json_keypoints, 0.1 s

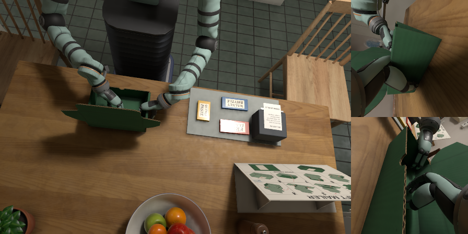R 491 -43 17, 24 -4 -97, 48 87 8, 28, tips 12 19 104, 18 61 105, 4 61 105. L 517 87 20, 51 -11 -85, -5 99 -16, 19, tips 11 -23 104, 18 -54 105, 3 -54 105. Base. Camera 849 133 977, -35 8 -93, -11 99 12
{"right": {"points": [463.0, -37.5, 133.3, 479.8, -63.7, 14.8, 503.0, -21.3, 18.7], "thumb": [11.7, 19.5, 104.2], "index": [17.9, 60.5, 105.4], "middle": [3.5, 60.6, 105.0]}, "left": {"points": [455.9, 100.5, 122.2, 516.3, 106.3, 16.9, 518.4, 68.2, 23.1], "thumb": [10.8, -22.9, 104.1], "index": [17.6, -54.0, 104.5], "middle": [3.5, -54.3, 104.7]}, "base": [0.0, 0.0, 0.000]}

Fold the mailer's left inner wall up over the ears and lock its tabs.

{"right": {"points": [464.6, -38.5, 127.1, 479.5, -67.0, 8.3, 505.7, -19.4, 12.7], "thumb": [17.5, 13.5, 105.2], "index": [18.0, 60.3, 105.0]}, "left": {"points": [455.8, 104.5, 113.5, 519.3, 99.1, 11.3, 520.0, 79.4, 14.8], "thumb": [14.3, -42.4, 97.1], "index": [17.1, -43.9, 101.0], "middle": [3.5, -49.3, 102.7]}}
